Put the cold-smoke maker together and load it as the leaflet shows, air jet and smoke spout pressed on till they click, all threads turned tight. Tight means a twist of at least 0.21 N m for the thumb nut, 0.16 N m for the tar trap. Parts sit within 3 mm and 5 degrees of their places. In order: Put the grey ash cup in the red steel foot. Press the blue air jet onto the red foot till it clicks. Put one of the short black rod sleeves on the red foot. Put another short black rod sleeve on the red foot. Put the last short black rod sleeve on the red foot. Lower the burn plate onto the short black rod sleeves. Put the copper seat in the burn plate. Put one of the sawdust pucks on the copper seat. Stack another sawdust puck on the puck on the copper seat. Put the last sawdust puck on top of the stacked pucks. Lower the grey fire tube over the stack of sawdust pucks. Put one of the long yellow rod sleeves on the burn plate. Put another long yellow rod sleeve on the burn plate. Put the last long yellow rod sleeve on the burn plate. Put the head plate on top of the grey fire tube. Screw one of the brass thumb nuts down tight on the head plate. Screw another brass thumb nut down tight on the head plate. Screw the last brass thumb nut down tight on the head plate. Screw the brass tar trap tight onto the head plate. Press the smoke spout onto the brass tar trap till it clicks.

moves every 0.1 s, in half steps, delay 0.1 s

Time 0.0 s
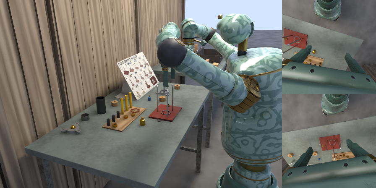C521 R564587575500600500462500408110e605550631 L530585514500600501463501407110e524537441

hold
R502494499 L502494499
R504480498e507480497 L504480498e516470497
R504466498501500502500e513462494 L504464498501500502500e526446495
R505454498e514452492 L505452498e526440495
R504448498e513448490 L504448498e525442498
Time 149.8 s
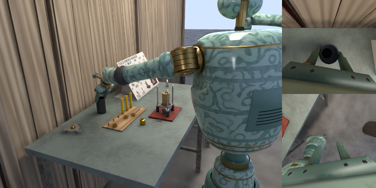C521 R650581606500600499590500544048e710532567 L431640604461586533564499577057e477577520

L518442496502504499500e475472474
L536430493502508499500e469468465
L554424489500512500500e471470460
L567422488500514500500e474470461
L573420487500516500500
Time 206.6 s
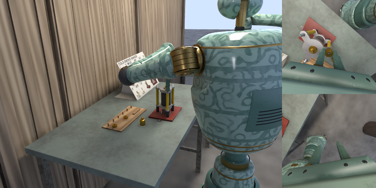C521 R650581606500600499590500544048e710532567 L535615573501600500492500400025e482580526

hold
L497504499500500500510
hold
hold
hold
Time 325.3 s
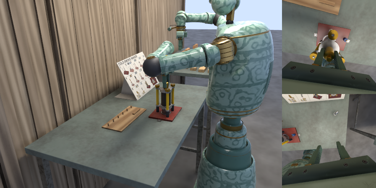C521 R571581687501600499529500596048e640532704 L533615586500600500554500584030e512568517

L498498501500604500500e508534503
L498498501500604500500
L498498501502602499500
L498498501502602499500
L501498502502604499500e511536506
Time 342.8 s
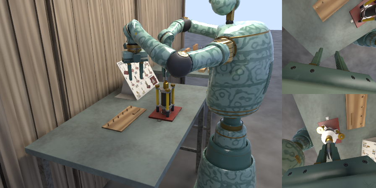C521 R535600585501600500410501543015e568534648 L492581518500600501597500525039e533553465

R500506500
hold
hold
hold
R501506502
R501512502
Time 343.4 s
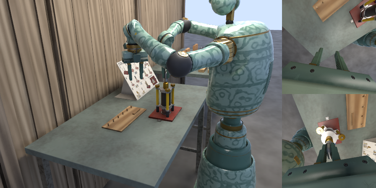C521 R535602585501600500410501543015e568536648 L492581518500600501597500525039e533553465

R502514499
R502514499
R502520499
R502524499
R502524499
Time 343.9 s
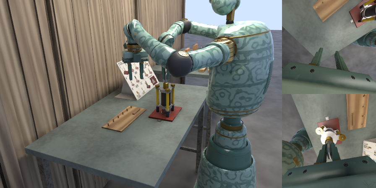C521 R535604585500600500410500543015e568537648 L492581518500600501597500525039e533553465

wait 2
R502516499
R502510499
R502502499
R502496499
hold
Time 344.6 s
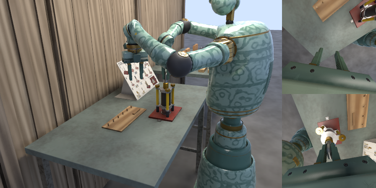C521 R535604585501600500410501543015e568537648 L492581518500600501597500525039e533553465

hold
R502496499500500500510
R502496499500500500507
hold
hold
hold
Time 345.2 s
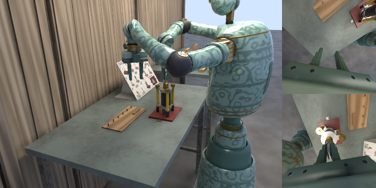C521 R535604585501600499410502543015e568537648 L492581518500600501597500525039e533553465

hold
hold
hold
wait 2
R500484500
R503468501
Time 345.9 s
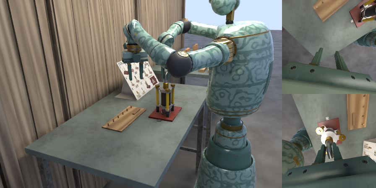C521 R535603585501600500410501543022e568536648 L492581518500600501597500525039e533553465

R507450506
R514436511
R528442525
R542456540502500499538
R551468550
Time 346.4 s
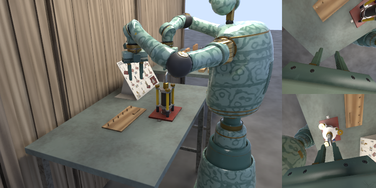C521 R539589589501600500410501543022e573526655 L492581518500600501597500525039e533553465

R555474554
R557478554
R552480549
R540484537
R527488525
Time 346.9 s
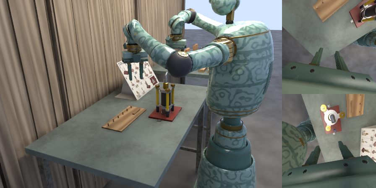C521 R553583603500600500410500543060e583522670 L492581518500600501597500525039e533553464

R515494513
hold
hold
hold
hold
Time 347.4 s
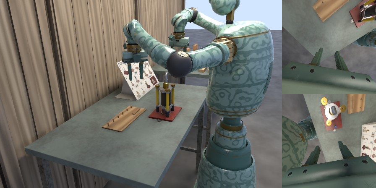C521 R556582606501600501410500543060e585521671 L492581518500600501597500525039e533553464

hold
hold
hold
hold
hold
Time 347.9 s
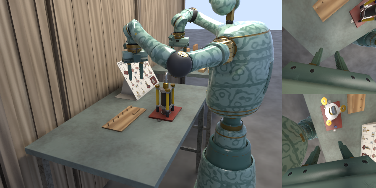C521 R556582606501600501410500543060e585521671 L492581518500600501597500525039e533553465

done
